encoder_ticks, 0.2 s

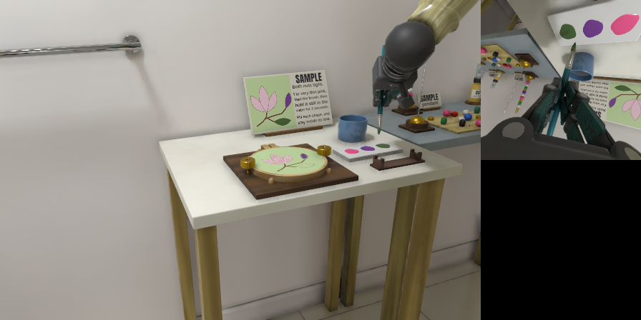R joints 142 48 17 135 49 84 -41, 621 -453 145, 47 -67 -58, 82 57 1, 11. Torso joints 591. Base. Camera 234 450 351, 65 -67 -37, -72 -69 -3
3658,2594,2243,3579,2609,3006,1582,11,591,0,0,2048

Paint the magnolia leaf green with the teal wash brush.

3596,2518,2345,3544,2749,3058,1653,0,591,0,0,2048
